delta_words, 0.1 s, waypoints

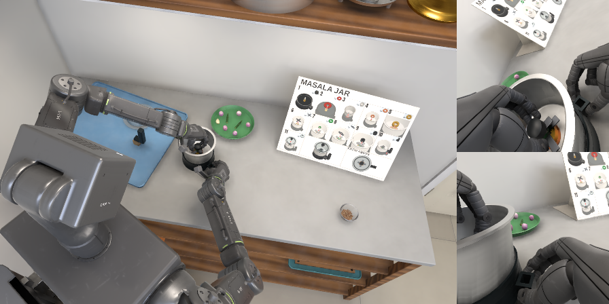R -11 1058 626, -42 71 56, 80 0 60, 16, tips 13 23 104, 20 51 105, 5 52 105, -8 36 47, -18 35 43. L -67 1002 679, -3 100 -2, -83 -3 -55, 26, tips 12 -20 105, 21 -59 105, 5 -59 105, -8 -34 50, -18 -34 46. Base. Camera 1082, 4 83 55, 100 -5 0

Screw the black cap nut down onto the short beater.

R right 0 tipaway 0 close 14t504519494i498491497m499491496r500500500l501499501 L right 1 up 4 away 4 tipaway 2 ccw 38 tipright 1 close 1t500500500i499500500m500501500r500501504l501501503 B500500500
